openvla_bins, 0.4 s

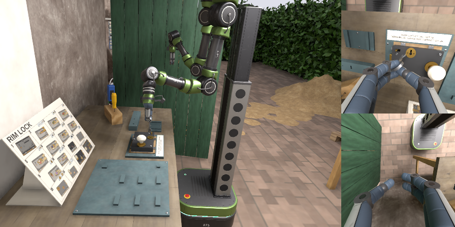R 8 -439 1952, -5 93 37, 7 37 -93, 16, tips 0 -17 146, 12 16 147, -12 16 146. L -120 30 1211, -6 85 52, 2 52 -85, 0, tips 0 2 144, 12 -5 146, -12 -4 144. Base. Camera 616, 6 -93 -37

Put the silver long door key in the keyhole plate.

128 128 128 128 128 128 31 128 128 128 128 128 128 128 128 128 134 140 118 128 128 127 1 128 133 130 128 124 130 128 124 129 128 128 128
